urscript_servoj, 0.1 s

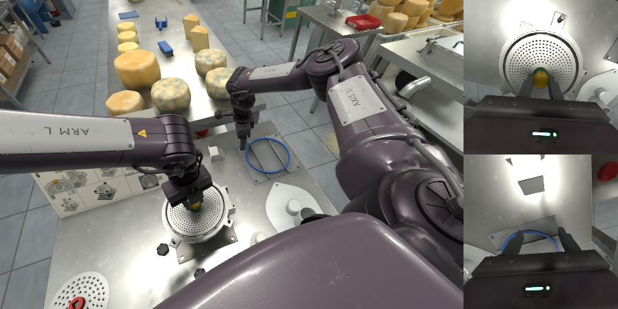R joints 92 41 -127 62 -58 17 -129, 567 -385 81, 0 0 -100, 91 -42 0, 72. L joints 115 -9 -121 98 -52 20 17, 378 -87 181, 0 0 -100, -1 -100 0, 30. Torso joints 785. Base. Camera 119 -45 709, 51 -34 -79, -55 -84 0
servoj([1.6100, 0.7166, -2.2208, 1.0891, -1.0125, 0.2985, -2.2560]) # right
rq_move(88) # right
servoj([2.0094, -0.1601, -2.1130, 1.7140, -0.9079, 0.3446, 0.2928]) # left
rq_move(186) # left
set_torso([0.785])
set_base([0.000, 0.000, 0.0000])

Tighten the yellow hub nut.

servoj([1.6111, 0.7164, -2.2207, 1.0896, -1.0136, 0.2983, -2.2555]) # right
servoj([2.0646, -0.1868, -2.1606, 1.7285, -0.8288, 0.3787, -0.1558]) # left
rq_move(255) # left
